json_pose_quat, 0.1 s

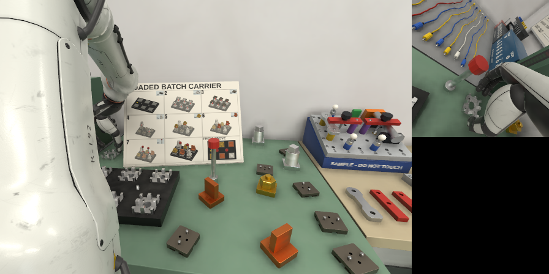R 613 344 863, 17 -3 -98, 16 99 -1, 67, tips 21 23 176, 34 110 178, 9 110 178, -14 57 94, -31 55 84. Base. Camera 18 -115 1180, 91 13 -40, 14 -99 -1
{"arm": {"position": [0.613, 0.344, 0.863], "rotation": [0.086, 0.082, 0.993, -0.010], "gripper": 0.067, "thumb": [0.021, 0.023, 0.176], "index": [0.034, 0.110, 0.178], "middle": [0.009, 0.110, 0.178], "ring": [-0.014, 0.057, 0.094], "little": [-0.031, 0.055, 0.084]}, "base": [0.000, 0.000, 0.000]}

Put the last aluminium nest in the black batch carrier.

{"arm": {"position": [0.613, 0.344, 0.849], "rotation": [0.088, 0.082, 0.993, -0.009], "thumb": [0.021, 0.022, 0.176], "index": [0.033, 0.111, 0.178], "middle": [0.009, 0.111, 0.178], "ring": [-0.014, 0.057, 0.093], "little": [-0.030, 0.055, 0.084]}}
